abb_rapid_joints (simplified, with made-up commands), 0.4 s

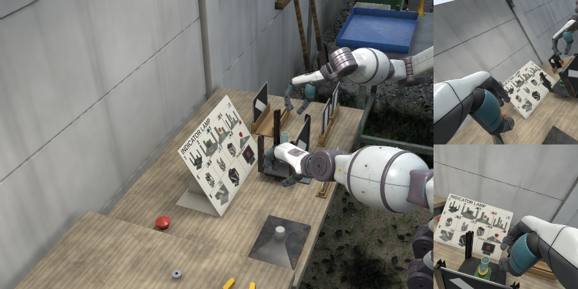R joints 47 40 -41 129 21 -81 67, 629 -83 1022, 19 28 -94, 98 -10 16, 19, tips 21 39 153, 33 77 155, 9 78 154. L joints 68 103 -73 130 60 -9 26, 529 409 1090, 38 -18 -91, -82 38 -42, 37, tips 22 -29 153, 34 -87 155, 9 -87 155. Torso joints 531. Base. Camera 170 1526 2029, 37 -73 -57, -91 -41 -6
T_ROB_R: MoveAbsJ [46.6,39.8,-41.5,128.7,21.2,-81.0,67.2], v10, fine, tool0;
T_ROB_R: g_MoveTo 18.5;
T_ROB_R: Set_thumb [21.4,38.5,152.8];
T_ROB_R: Set_index [33.2,77.4,154.5];
T_ROB_R: Set_middle [8.9,77.5,153.9];
T_ROB_L: MoveAbsJ [67.5,103.0,-72.6,130.1,59.7,-9.2,25.7], v10, fine, tool0;
T_ROB_L: g_MoveTo 37.4;
T_ROB_L: Set_thumb [21.7,-29.3,153.2];
T_ROB_L: Set_index [33.6,-86.9,154.8];
T_ROB_L: Set_middle [9.4,-87.3,154.9];
Set_torso [531.4];
Set_base [0.0,0.0,0.0];

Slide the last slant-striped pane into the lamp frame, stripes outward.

T_ROB_R: MoveAbsJ [52.1,42.6,-43.0,121.9,17.0,-80.0,57.7], v300, fine, tool0;
T_ROB_R: g_MoveTo 21.8;
T_ROB_R: Set_thumb [21.4,37.4,152.8];
T_ROB_R: Set_index [33.2,78.6,154.5];
T_ROB_R: Set_middle [8.9,78.6,153.9];
T_ROB_L: MoveAbsJ [67.5,103.0,-72.6,130.1,59.7,-9.3,25.7], v10, fine, tool0;
T_ROB_L: g_MoveTo 37.2;
T_ROB_L: Set_thumb [21.3,-29.0,154.0];
T_ROB_L: Set_index [33.6,-87.4,154.8];
T_ROB_L: Set_middle [9.4,-87.2,155.0];
